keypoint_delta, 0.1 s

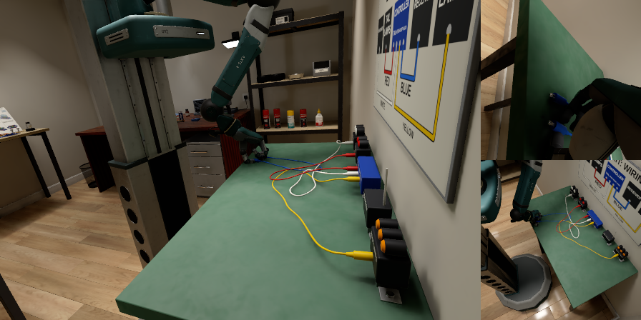R 24 301 798, 16 94 -31, 89 0 45, 7, tips 18 31 106, 18 63 107, 6 43 74. Base. Camera 298, -4 33 94, 99 12 0

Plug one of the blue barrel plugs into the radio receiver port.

R503501497499503511487503503t501508497i501492497m500500497
